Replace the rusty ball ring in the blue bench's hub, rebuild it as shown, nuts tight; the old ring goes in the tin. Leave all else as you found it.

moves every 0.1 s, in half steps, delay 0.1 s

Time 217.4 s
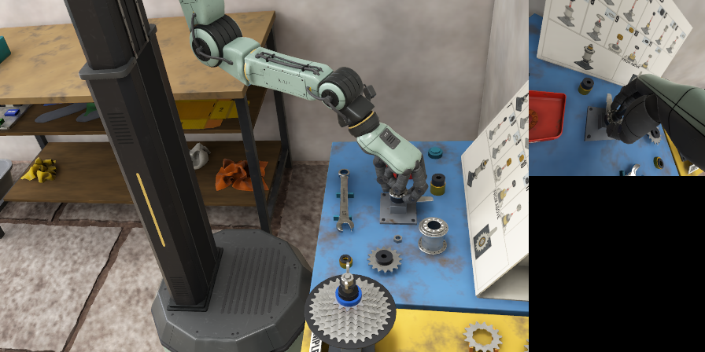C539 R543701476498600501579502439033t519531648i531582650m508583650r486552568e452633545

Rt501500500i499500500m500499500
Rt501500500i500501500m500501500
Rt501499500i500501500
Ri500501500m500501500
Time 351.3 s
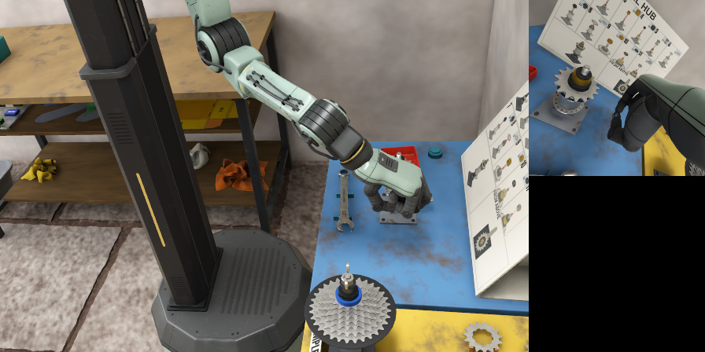C539 R539692451505600498596495473004t522539628i524570630m508554576r487551568e458628526

R503404505501492502500
R503426510502488499500
R504450512502484499500
R505474520503478501500
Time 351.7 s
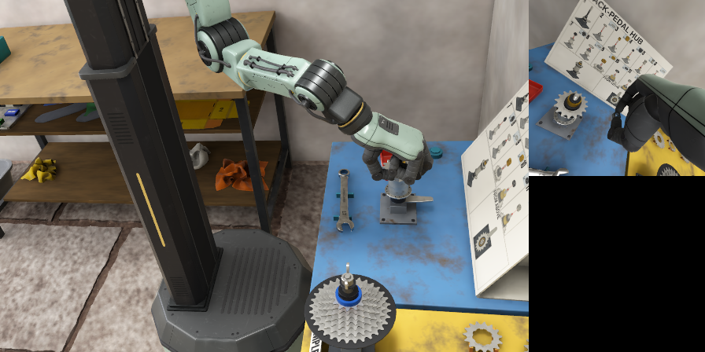C539 R540674453505600498598495479004t522539628i524570630m508554576r487551568e458628526

R507492528501470502500
R509500536500460500500
R509502540502454499500
R509500540502454499500
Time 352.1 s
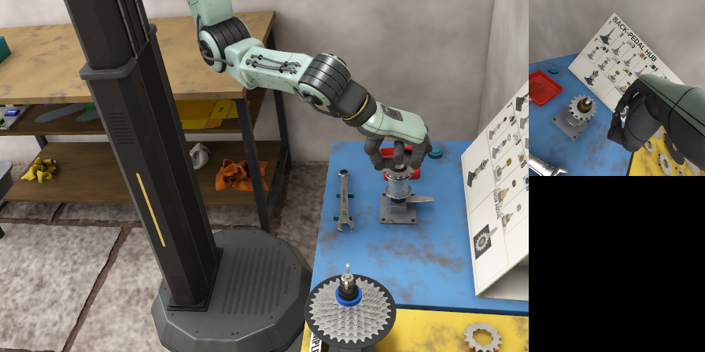C539 R541672460505600499600495505004t522539628i524570630m508554576r487551568e460627524

R509500540501454502500
R510500542501452502500
R510500542502454499500
R508502538502458499500
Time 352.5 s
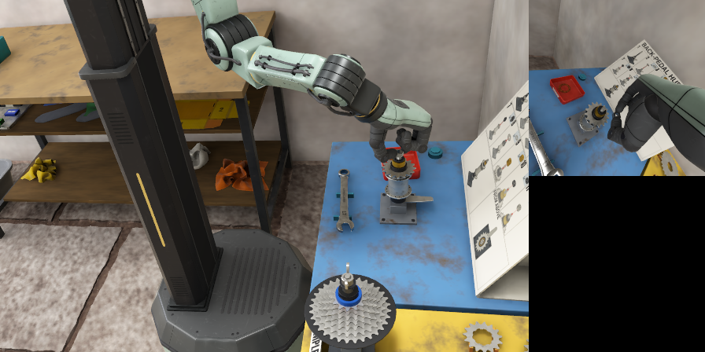C539 R543672470504600501590495544004t522539628i524570630m508554576r487551568e465624520

R507506532501462502500
R506514521501474502500
R504520512502488499500
R501512506502496499500
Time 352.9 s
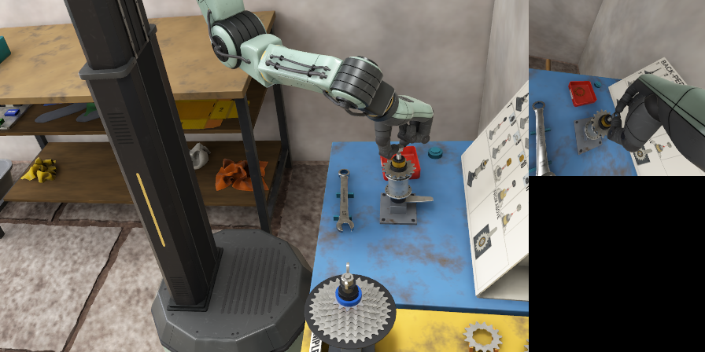C539 R544675475503600502580496560004t522539628i524570630m508554576r487551568e468622518

hold
R500500500
hold
hold
hold
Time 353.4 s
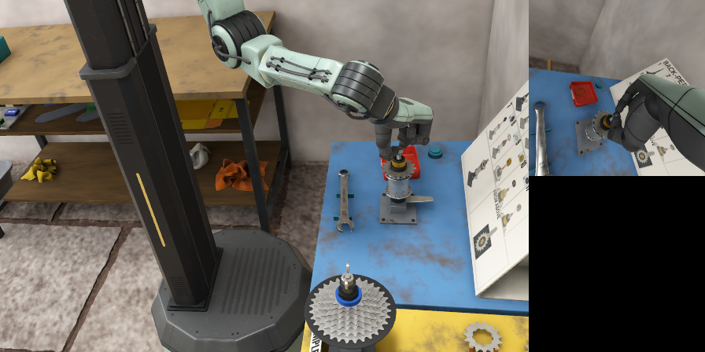C539 R544676476504600503579495561004t522539628i524570630m508554576r487551568e468622518

R499504498
R499508498
R500512500
R501514502
